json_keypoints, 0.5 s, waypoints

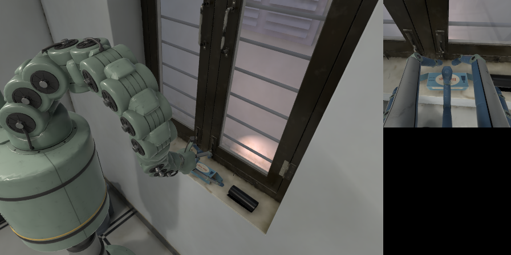R 499 -207 89, 81 5 -58, -43 -62 -66, 122, tips 0 -30 191, 28 -9 191, 78 108 174, 23 -32 116, -127 -41 174. Camera -67 -620 793, 60 52 -61, 68 -73 5
{"arm": {"points": [401.2, -212.6, 158.2, 529.6, -162.7, 135.6, 468.0, -250.4, 41.6], "thumb": [0.0, -29.7, 191.3], "index": [28.0, -9.1, 191.5], "middle": [78.5, 108.0, 173.5], "ring": [22.9, -31.6, 115.7], "little": [-127.3, -41.4, 173.6]}}

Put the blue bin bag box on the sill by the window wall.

{"arm": {"points": [440.1, -212.2, 117.7, 568.9, -161.9, 96.7, 507.5, -250.1, 1.2], "index": [27.9, -9.0, 191.4], "middle": [78.3, 108.7, 174.2], "ring": [22.7, -31.6, 115.4], "little": [-127.4, -40.8, 174.3]}}
